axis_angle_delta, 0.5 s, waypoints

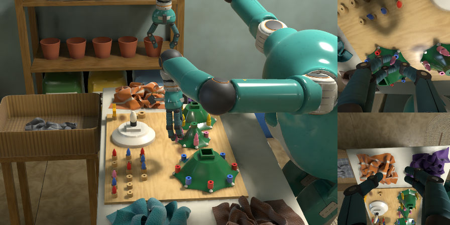R 462 -443 964, 0 0 -100, -100 -1 0, 47, tips 0 -32 145, 12 32 147, -12 31 147. L 464 106 871, -8 20 -98, -33 -93 -16, 0, tips 0 8 144, 12 -12 147, -12 1 143. Base. Camera 631 1543 1714, -9 -88 -47, -100 9 1

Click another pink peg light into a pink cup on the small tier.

right position: 0.0 0.0 0.0; gripper: 4.7; thumb: 0.0 0.0 0.0; index: 0.0 0.0 0.0; middle: 0.0 0.0 0.0
left position: -10.0 -11.4 -0.4; rotation: 0.10 -0.09 0.99 27.3; thumb: 0.0 -1.5 -0.8; index: 0.0 1.9 -0.9; middle: 0.0 0.5 -0.3
base: 0.0 0.0 0.0
